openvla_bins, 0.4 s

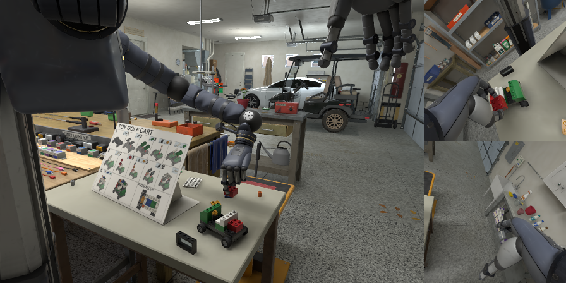R 217 -124 382, -1 97 25, 92 -9 39, 96, tips 15 -12 123, 21 106 124, 4 106 125, -13 107 122, -28 104 102. L 57 144 760, 0 97 25, 50 -22 84, 15, tips 15 -25 124, 17 -66 125, 6 -45 63, -10 -42 56, -22 -42 51. Base. Camera 458, 1 -97 -25

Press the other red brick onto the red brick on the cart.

128 128 128 128 128 128 255 128 128 128 128 128 128 128 128 128 128 128 128 128 128 128 135 156 84 127 159 135 1 128 128 128 128 128 128 128 128 128 128 128 128 128 128 128 128 128 128
